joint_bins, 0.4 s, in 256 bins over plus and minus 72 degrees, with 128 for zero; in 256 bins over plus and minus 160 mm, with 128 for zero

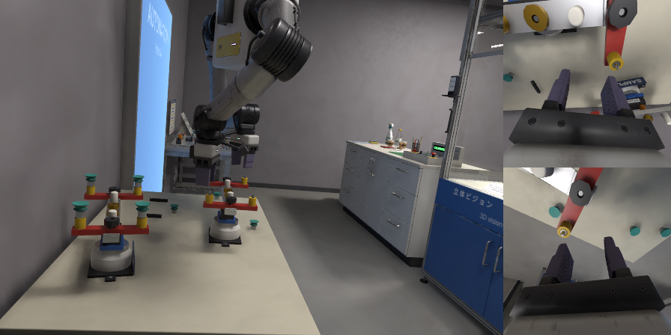R joints -7 7 -86 114 -7 -106 65, 25 70 215, 0 0 -100, 34 -94 0, 49. L joints 46 60 -109 126 33 -63 50, 230 266 203, 0 0 -100, 57 82 0, 49. Torso joints 693. Base. Camera 599 1258 439, -45 -87 -18, -89 44 10

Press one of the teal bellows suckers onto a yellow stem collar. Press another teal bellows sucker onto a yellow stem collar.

127 153 129 132 129 149 130 132 122 100 131 119 126 114 143 132 128 128 128 128
